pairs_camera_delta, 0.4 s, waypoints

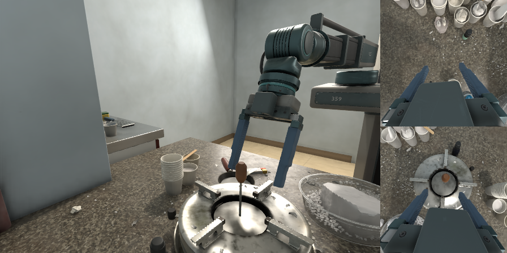R 115 79 351, -28 96 -4, -66 -16 73, 80. L 357 157 42, -20 98 0, -71 -15 68, 80. Camera 292, -4 -97 -25

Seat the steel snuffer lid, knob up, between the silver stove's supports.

R: position x=+30 y=-15 z=+24 rotation rx=-2.6 ry=-0.6 rz=+2.6 | L: position x=+0 y=+0 z=+0
